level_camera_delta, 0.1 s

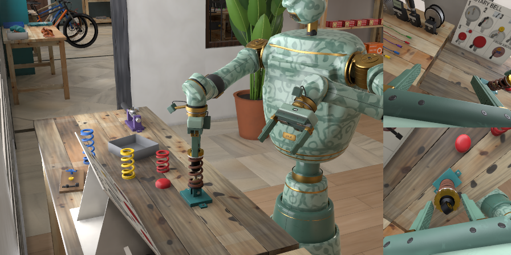R 11 562 1379, -2 100 1, 11 0 99, 61. L 240 472 1198, -60 65 -46, -61 0 80, 110. Base. Camera 745, 0 33 94, 100 1 0

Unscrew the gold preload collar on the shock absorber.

R500500500499553500500 L500500500
